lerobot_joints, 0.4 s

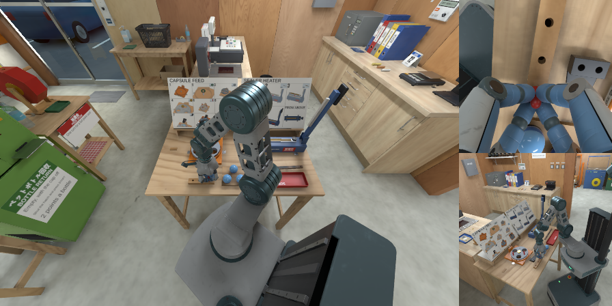R joints 87 -89 10 139 0 31 89, 328 -156 53, 0 0 -100, 5 -100 0, 8, tips 0 -14 157, 14 0 158, 0 13 158, -12 0 158. Torso joints 577. Base. Head -52 50. Camera -12 103 745, 40 -50 -77, -78 -62 0
{"j1.pos": 87.4, "j2.pos": -89.2, "j3.pos": 10.2, "j4.pos": 138.6, "j5.pos": -0.2, "j6.pos": 31.2, "j7.pos": 88.9, "grip.pos": 5, "thumb_x.pos": 0.0, "thumb_y.pos": -14.3, "thumb_z.pos": 156.7, "index_x.pos": 14.3, "index_y.pos": 0.0, "index_z.pos": 157.6, "middle_x.pos": 0.0, "middle_y.pos": 12.7, "middle_z.pos": 157.7, "ring_x.pos": -12.4, "ring_y.pos": 0.0, "ring_z.pos": 158.0, "t1.pos": 577.2, "forward.pos": 0.0, "left.pos": 0.0, "turn_left.pos": 0.0, "pan.pos": -51.7, "tilt.pos": 50.1}

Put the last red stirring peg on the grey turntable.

{"j1.pos": 87.0, "j2.pos": -88.9, "j3.pos": 5.6, "j4.pos": 138.2, "j5.pos": -0.3, "j6.pos": 36.2, "j7.pos": 88.9, "grip.pos": 0, "thumb_x.pos": 0.0, "thumb_y.pos": -8.2, "thumb_z.pos": 153.6, "index_x.pos": 1.1, "index_y.pos": 0.0, "index_z.pos": 150.6, "middle_x.pos": 0.0, "middle_y.pos": -0.5, "middle_z.pos": 150.0, "ring_x.pos": 1.9, "ring_y.pos": 0.0, "ring_z.pos": 150.3, "t1.pos": 573.0, "forward.pos": 0.0, "left.pos": 0.0, "turn_left.pos": 0.0, "pan.pos": -51.5, "tilt.pos": 50.0}
